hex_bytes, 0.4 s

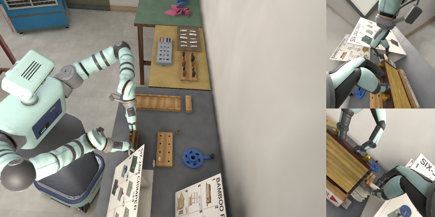R -117 935 477, 27 96 10, 96 -27 -3, 6, tips 12 29 105, 19 47 105, 3 48 105. L -115 890 592, -2 100 5, -32 -6 95, 21, tips 13 -23 105, 18 -56 105, 4 -56 105. Base. Camera 1063, 4 78 62, 100 -5 0

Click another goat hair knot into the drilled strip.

82281981E800800800FFF8107FC8028008008008097F17FF800800800800800800AAA800800800800800800800800800800800800
